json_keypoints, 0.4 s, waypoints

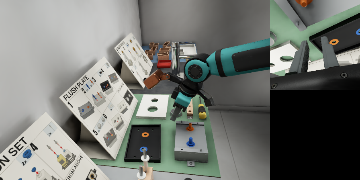R 569 -443 92, 33 -21 -92, 55 84 0, 23. Camera 772 187 552, -8 -89 -45, -98 15 -10
{"arm": {"points": [529.4, -417.4, 202.5, 556.7, -460.7, 91.8, 580.4, -424.3, 91.9]}}

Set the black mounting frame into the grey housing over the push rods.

{"arm": {"points": [620.2, -498.1, 173.5, 660.8, -532.6, 63.9, 673.0, -490.9, 63.8]}}
